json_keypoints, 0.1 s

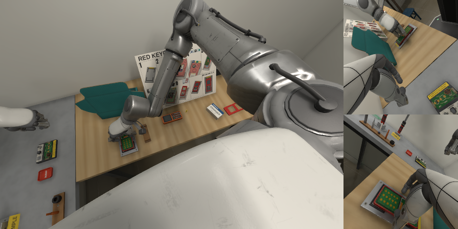R 411 65 834, 0 0 -100, 16 99 0, 28, tips 15 20 123, 16 81 124, 7 47 80, -10 43 71. L 562 339 957, 29 18 -94, 16 96 24, 2, tips 17 -37 122, 19 -64 124, 7 -47 81, -11 -43 71. Base. Head -29 60. Camera 114 -30 1443, 43 -24 -87, -48 -87 0
{"right": {"points": [410.8, 65.2, 953.5, 407.2, 41.8, 833.5, 415.1, 89.1, 833.6], "thumb": [14.6, 19.7, 122.6], "index": [16.5, 81.1, 123.6], "middle": [6.6, 46.5, 80.0], "ring": [-10.4, 43.2, 71.2]}, "left": {"points": [528.2, 316.8, 1070.0, 564.2, 349.6, 959.7, 560.7, 328.3, 954.5], "thumb": [17.5, -37.2, 122.3], "index": [18.8, -64.2, 124.1], "middle": [7.2, -47.2, 80.5], "ring": [-10.6, -43.3, 71.1]}, "base": [0.0, 0.0, 0.000], "head": [-0.506, 1.049]}

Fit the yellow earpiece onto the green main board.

{"right": {"points": [403.2, 42.7, 968.6, 407.2, 29.8, 847.8, 413.8, 67.7, 850.1], "thumb": [15.6, 27.2, 122.6], "index": [17.5, 72.4, 123.6], "middle": [6.6, 46.5, 80.1], "ring": [-10.4, 43.3, 70.7]}, "left": {"points": [528.2, 316.8, 1069.9, 564.2, 349.9, 959.7, 560.7, 328.3, 954.4], "thumb": [17.9, -38.0, 122.3], "index": [18.8, -64.0, 124.0], "middle": [7.1, -47.3, 80.7], "ring": [-10.6, -43.3, 70.7]}}
